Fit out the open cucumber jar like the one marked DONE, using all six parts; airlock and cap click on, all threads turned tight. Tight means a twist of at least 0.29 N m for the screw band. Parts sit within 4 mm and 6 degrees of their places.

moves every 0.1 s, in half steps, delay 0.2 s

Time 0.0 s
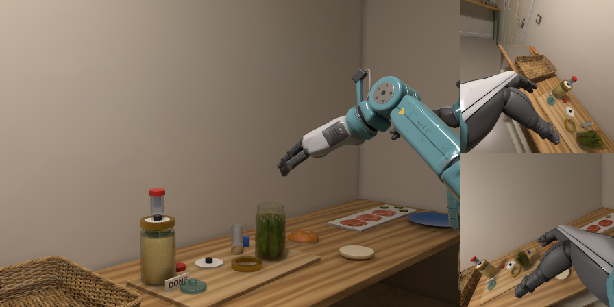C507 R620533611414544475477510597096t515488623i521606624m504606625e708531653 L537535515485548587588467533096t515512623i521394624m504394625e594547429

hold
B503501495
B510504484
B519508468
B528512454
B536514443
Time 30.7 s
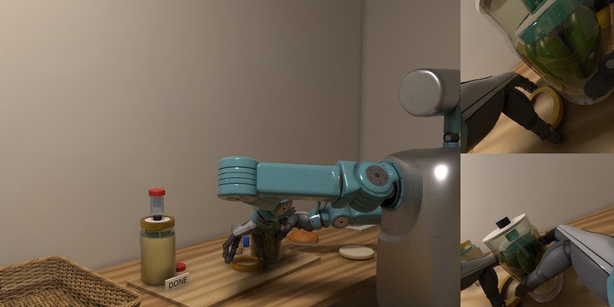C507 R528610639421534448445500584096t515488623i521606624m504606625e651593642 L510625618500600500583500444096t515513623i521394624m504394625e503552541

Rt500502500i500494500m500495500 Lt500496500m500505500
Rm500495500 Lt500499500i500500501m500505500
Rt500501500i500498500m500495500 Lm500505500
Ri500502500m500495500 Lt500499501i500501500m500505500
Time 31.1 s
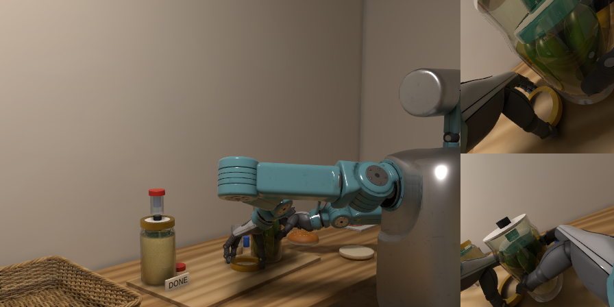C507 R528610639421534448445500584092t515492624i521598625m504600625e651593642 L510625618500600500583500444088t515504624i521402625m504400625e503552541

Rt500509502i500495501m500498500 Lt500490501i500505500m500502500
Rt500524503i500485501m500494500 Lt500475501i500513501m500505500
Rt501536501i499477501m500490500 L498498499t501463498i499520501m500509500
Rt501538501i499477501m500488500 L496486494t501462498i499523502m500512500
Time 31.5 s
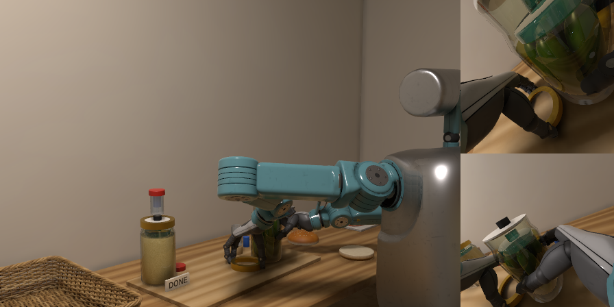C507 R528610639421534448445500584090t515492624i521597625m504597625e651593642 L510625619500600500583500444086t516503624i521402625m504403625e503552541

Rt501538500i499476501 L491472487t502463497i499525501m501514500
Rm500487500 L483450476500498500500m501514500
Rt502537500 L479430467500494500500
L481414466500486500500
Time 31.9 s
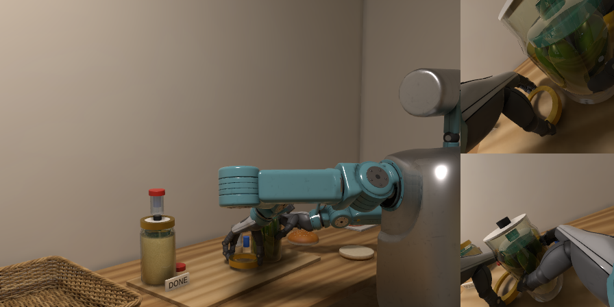C507 R528610639421534448445500584087t515495625i521596625m504597625e651593643 L508619616500600501583500444083t515500624i521402625m504402625e504560533

L486404475498476499500
L496398491497470501500
L506398505499466502500
L516402522499464502500e494360560
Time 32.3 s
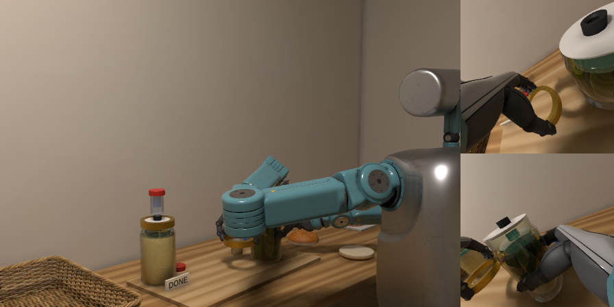C507 R528610639421534448445500584087t515495625i521596625m504597625e651593643 L506603611501600501589499455083t515500624i521402625m504402625e505568529

L525408535500464500500e510354573
L535418547498464499500
L541424557500464500500
L547438566500464500500
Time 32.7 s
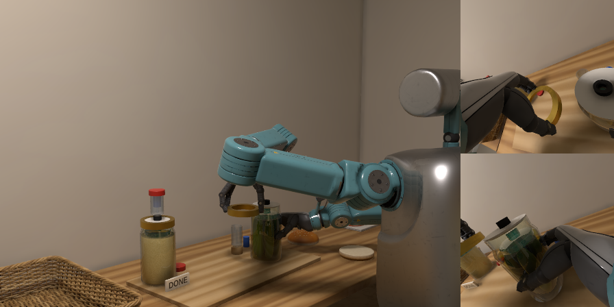C507 R528610639421534448445500584087t515495625i521596625m504597625e651593642 L510581617500600500598500482083t515500624i521402625m504402625e506534545

L552452574500466500500
L552482574500468500500
L549512567500472500500
L532534543500480500500
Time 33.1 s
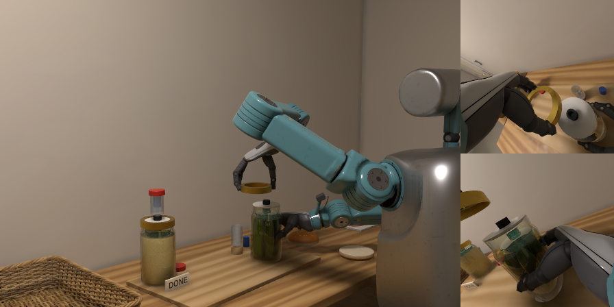C507 R528610639421534448445500584087t515495625i521596625m504597625e651593642 L521571632500600500600500508083t515500624i521402625m504402625e518515567

L514538521502488501500
L502528505503494499500
L500514500
L498506499
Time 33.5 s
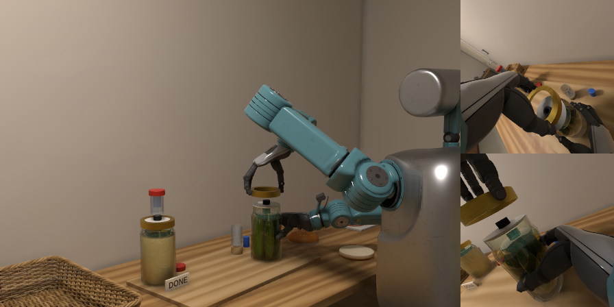C507 R528610639421534448445500584087t515495625i521596625m504597625e651593642 L525578638500600500598500519083t515500624i521402625m504402625e522514577

L500504500
hold
hold
hold
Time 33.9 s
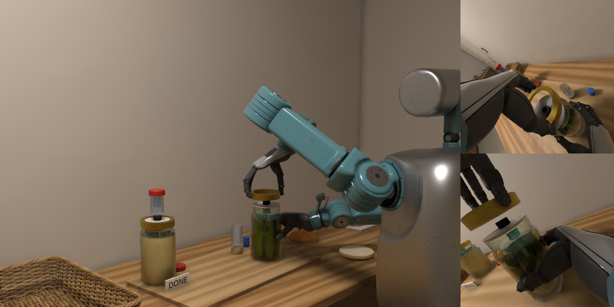C507 R528610639421534448445500584087t515495625i521596625m504597625e651593642 L525579638500600501598500519083t515500624i521402625m504402625e522515577

L502506501499500502500
Rt501536500 L504510500
L504514500497500501500e497510510
L503514499
L500522500
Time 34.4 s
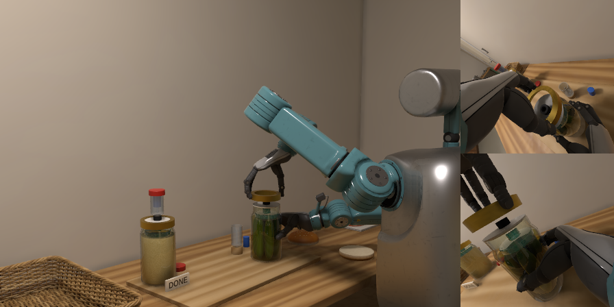C507 R528610639421534448445500584087t515495625i521596625m504597625e651593643 L526580638499600500598501519083t515500624i521402625m504402625e522515578

L500528500
L500526500
L500518500
L500510500
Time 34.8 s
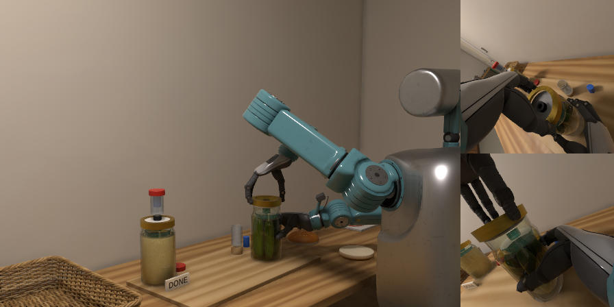C507 R528610639421534448445500584087t515495624i521596625m504597625e651593642 L526584638499600499598501519083t515500624i521402625m504402625e521517580

hold
hold
hold
hold
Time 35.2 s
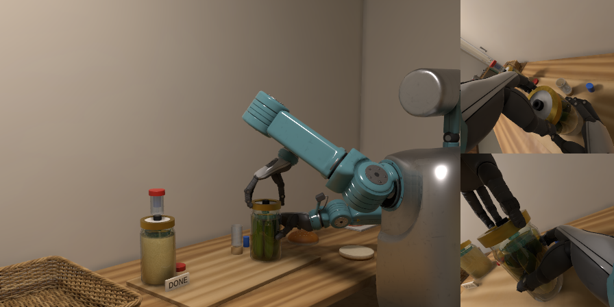C507 R528610639421534448445500584087t515495625i521596625m504597625e651593642 L526586638499600500598501519083t515500624i521402625m504402625e521518580

L502504501500516500500
L502504501500536500500
L502504501500558500500
L502504501500576500500
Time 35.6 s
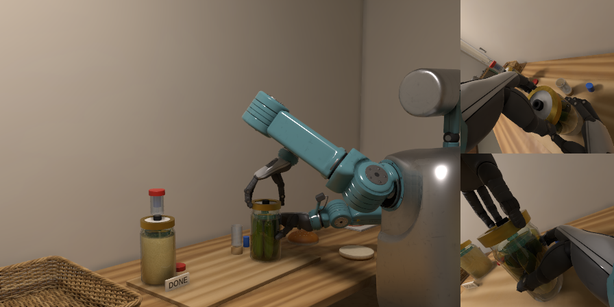C507 R528610639421534448445500584087t515495625i521596625m504597625e651593642 L526586637499600499599501515083t515500624i521402625m504402625e520518579

L503504499500588500500
L501504498500596500500e450550412
L501504498500600500500
L500504500500602500500
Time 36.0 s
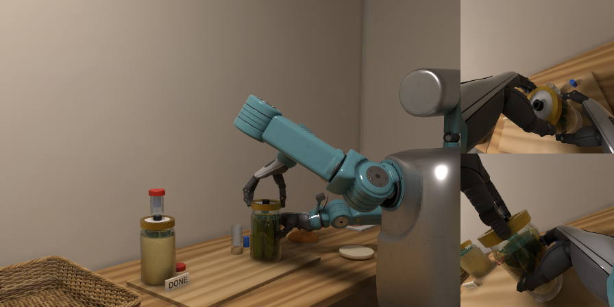C507 R528610638421534448445500584087t515495625i521596625m504597625e651593642 L526586637499600500591501458083t515500624i521402625m504402625e511524563

L500504500500602500500
L500504500500600500500
L498506499502598501500
L498506499502596501500
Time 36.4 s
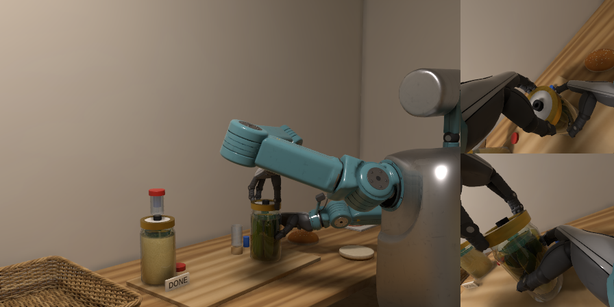C507 R528610638421534448445500584087t515495625i521596625m504597625e651593642 L526586637499600500548500412083t515501624i521403625m504402625e506534549

L497504501500596500500e494530495
L497504501500596500500
L497504501501598498500
R501500503 L496504503500598500500
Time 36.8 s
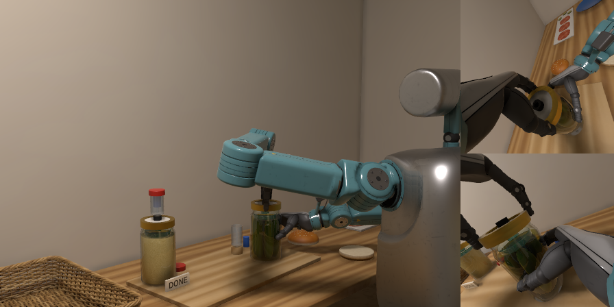C507 R528610639421534448445500584087t515495625i521596625m504597625e651593642 L526587636499600500473500404083t516501624i521403625m504403625e503544544

L495504502500600500500
R500500500500498500500 L496504500500600500500
L496504500500600500500
L496504503500600500500
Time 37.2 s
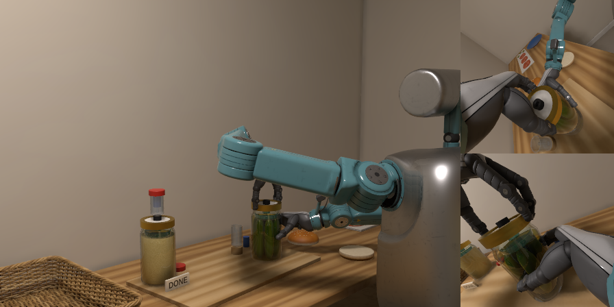C507 R528610639421534449445500584087t515495625i521596625m504597625e651593642 L526587637500600501422500437083t516500624i521402625m504402625e504540553

Rt500535500m501487500 L496504503500594500500
R498500499 L496504503500584500500
L497504501500568500500
L497504501498552499500
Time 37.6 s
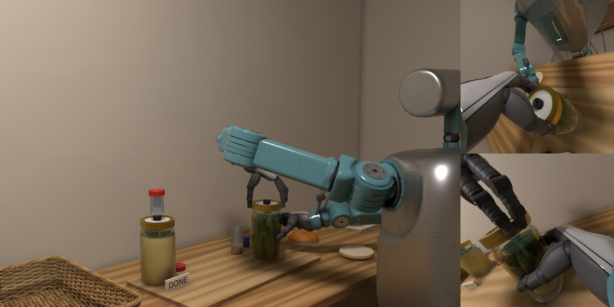C507 R528610639422534448445500583087t515495625i521596625m504597625e651593643 L525587637501600501400501502083t516500624i521402625m504402625e508537572

L497504501498532499500
hold
hold
L498500499
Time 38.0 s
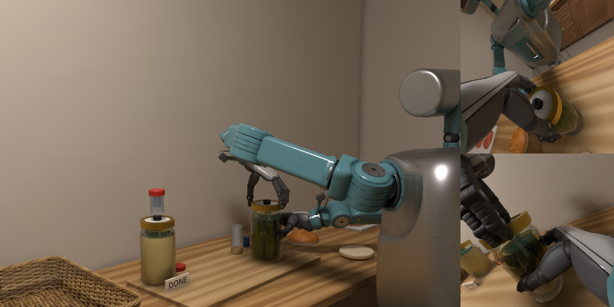C507 R528610639422534448445500583087t515495624i521596625m504597625e651592643 L525587637501600500408501540083t516500624i521402625m504402625e512537582

hold
hold
hold
Lt501466498i499524501
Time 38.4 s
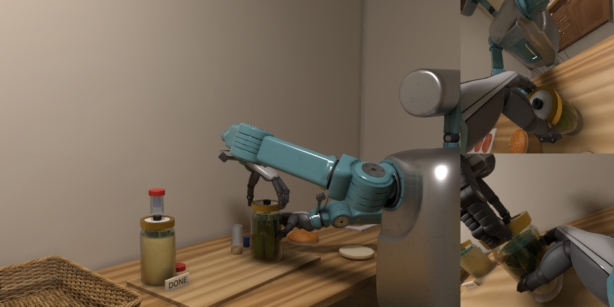C507 R528610639422534448445500583087t515495624i521596625m504597625e651592643 L525587637501600500409501541083t516500624i521402625m504402625e512537582

L497502501500502500500t500484500i499512501m500506500
L497502501500504500500t500501500i500499500m500500501
L498502499500504500500m500499500
L498502499500504500500t500502500i500499500m500499500
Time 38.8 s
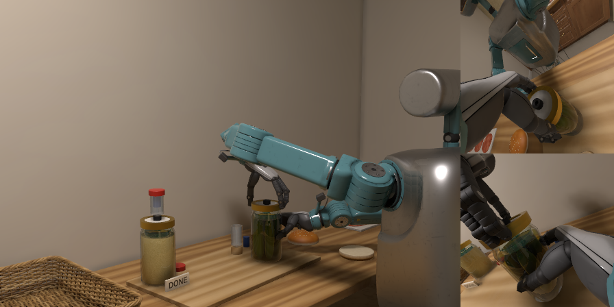C507 R528610639422534448445500583087t515495624i521596625m504597625e651592643 L525587637501600500409501541084t516501624i521402625m504402625e512537582

L500500500500506500500t500502500i500499501m500498500
L500500500500502500500t500503500i500498500m500497500
L500498500500482500500t500509499i500494499m501493500
L498498499500456500500t500509499m501495500
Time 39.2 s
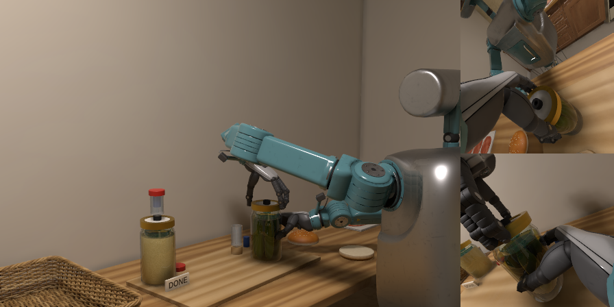C507 R528610639422534448445500583087t515495624i521596625m504597625e651592643 L525587637501600501410500544089t516503624i521399625m503400625e512537582

L499498497500428500500
L502500496500406500500i500501500
L502500496501394498500
L502500496501392498500t499499500
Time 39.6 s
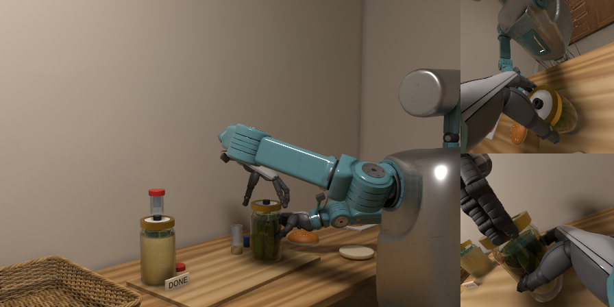C507 R528610639422534448445500583087t515495624i521596625m504597625e651592643 L525587637500600500401500516096t516513623i521393624m504394625e509537575

L501500498501392498500
L503498499500392500500
L504498500501398498500
L504498500503406499500
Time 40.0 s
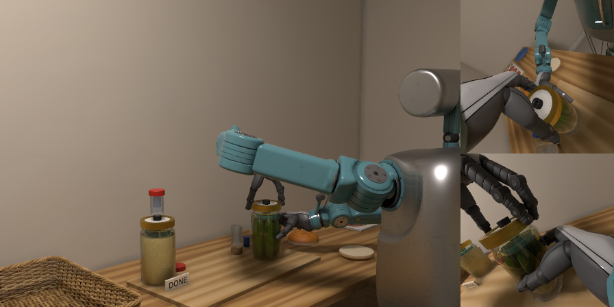C507 R528610639422534448444500583087t515495624i521596625m504597625e651592643 L525587637500600501418500442096t515512623i521395624m504394625e504539554

L504500500500408500500
L504500502500408500500
L501500503500408500500
L501500503500404500500
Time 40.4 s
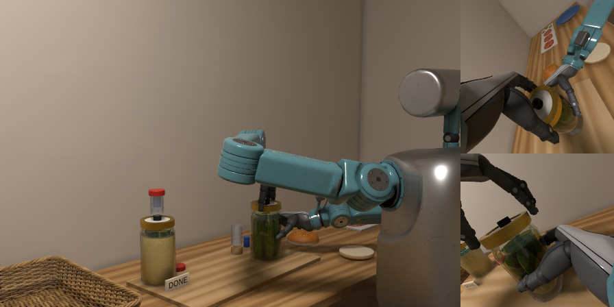C507 R528610639422534448445500583087t515495624i521596625m504597625e651592643 L526587636499600500475500403096t515512623i521395624m504394625e504541543

L501498503500400500500e519436548
L501498503502396501500
L501500503503392499500
Rt502535500i499475500m500487500 L500500504503390499500
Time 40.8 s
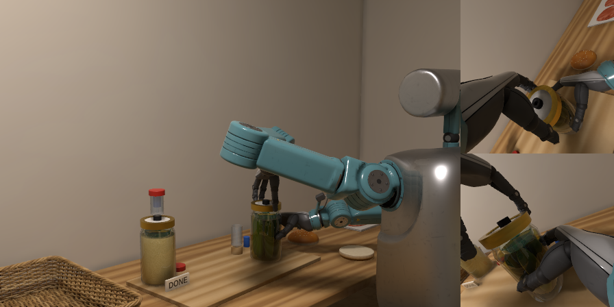C507 R528610639422534448445500583087t515495624i521596625m504597625e651592643 L526587637499600499542500409096t515512623i521395624m504394625e507531548

L500500504500394500500
L501500503500408500500e542474589
L501500503502422501500e520508571
L499500502500436500500
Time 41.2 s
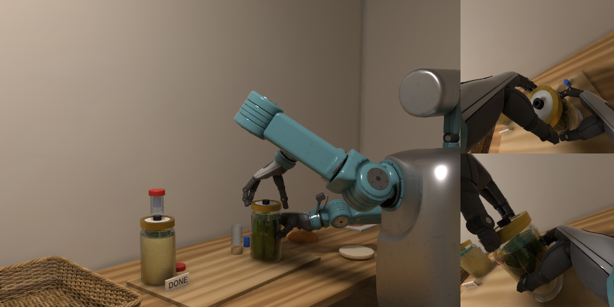C507 R528610639422534448445500583087t515495624i521596625m504597625e651592643 L526587637499600499594500465096t515512623i521395624m504394625e517516567

L499500502500448500500
L502498501500468500500
hold
hold
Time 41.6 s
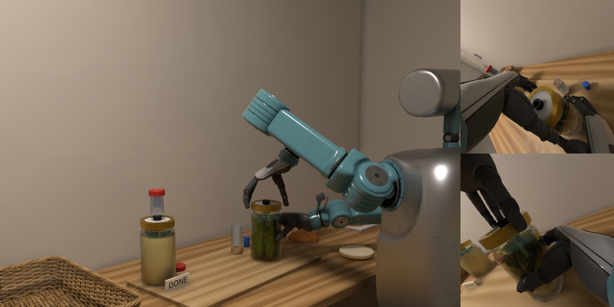C507 R528610639422534448444500583087t515494624i521596625m504596625e651592643 L526587638499600499599501514096t515512623i521395624m504394625e521516579

hold
L500500500500502500500t500490502i500509502m500504500
L500500500500504500500i500510502m500505500
L500500500500504500500
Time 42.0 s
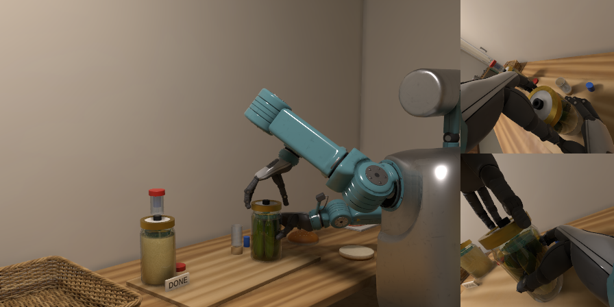C507 R528610639422534448445500583087t515494624i521596625m504596625e651592643 L526587638499600499598501519096t515512623i521395624m504394625e522516581

L500500500500504500500t500495500i500501500m500505500
L502500501500504500500t500501500m500505500
L502500501500504500500m500505500
L502500501500504500500t500494501i500506501m500501500
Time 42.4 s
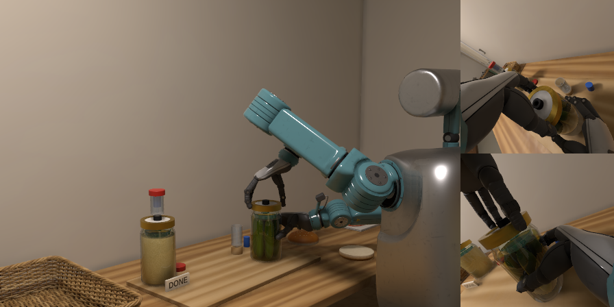C507 R528610639422534448445500583087t515494624i521596625m504596625e651592643 L526587637499600499599501516088t515503624i521400625m504400625e522516580

L502500501500506500500t501480501i500514502m500506500e493506496
Lt501467499i500522502m500510500
L500500500500506500500t501465498i500525502m500513500
L500500500500520500500i499526501m501514500
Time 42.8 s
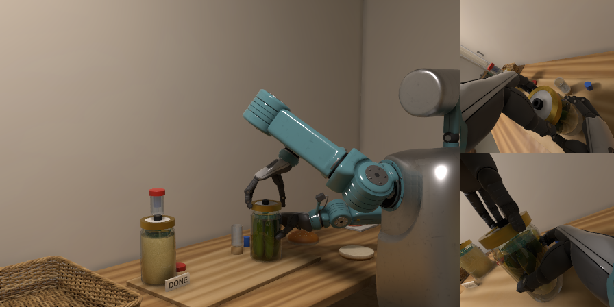C507 R528610639422534448445500583087t515494624i521596625m504596625e651592643 L526587637499600499599501513084t515500625i521401625m504401625e521517579

L500500500500536500500
L500500500500554500500
L501500498500572500500t502466498
L501500498501586498500
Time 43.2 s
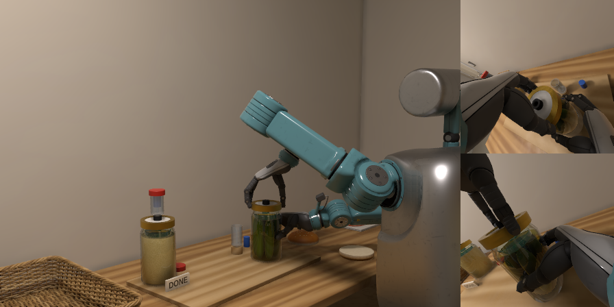C507 R528610639422534448445500583087t515494624i521596625m504596625e651592643 L526587637499600499600501494083t515500625i522402625m504402625e519517576

L499500497501592498500
L499500497500596500500e452570408
L499502497500598500500
L497502496500596500500
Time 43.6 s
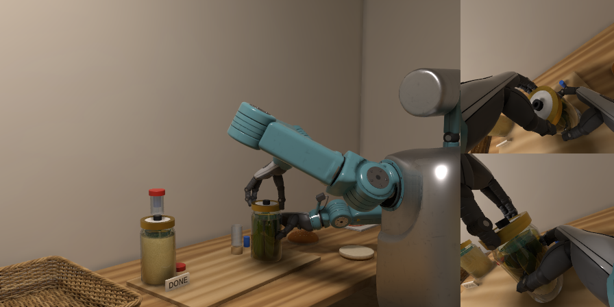C507 R528610639422534448445500583087t515494624i521596625m504596625e651592643 L526587637499600500572501430083t516501625i522403625m504402625e509527556

L496502498500596500500
L496502498498596499500
L496502498500594500500
L496502498500592500500
